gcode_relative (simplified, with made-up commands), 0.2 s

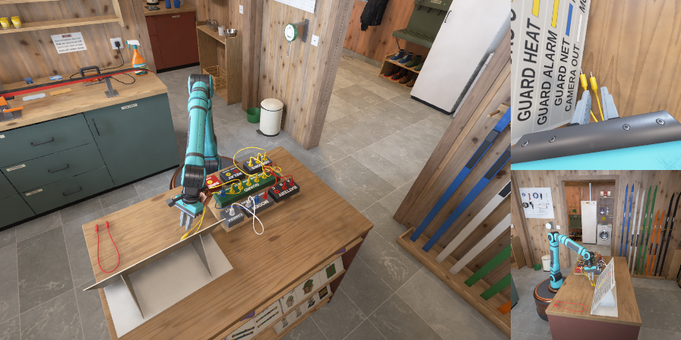R 740 -153 61, 25 -26 -93, -73 -68 0, 20. Base. Camera 1442 -65 979, -71 20 -67, 23 97 4

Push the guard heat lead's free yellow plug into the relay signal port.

G91 G1 X0.5 Y1.1 Z-10.8 A-0.4 B0.2 C0.5 S19.5
